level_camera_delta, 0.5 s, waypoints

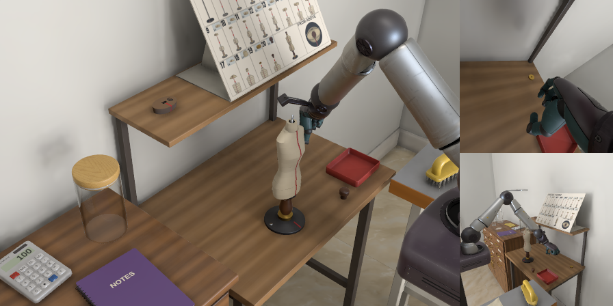R 208 961 1366, -9 100 0, 1 0 100, 22, tips 16 21 106, 16 73 108, 6 43 74, -10 40 66, -21 39 60. Base. Camera 1070, 0 60 80, 100 0 0

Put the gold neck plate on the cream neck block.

R482573648501493498501t500500500i500500500m500500500r500500500l500500500 B500500500
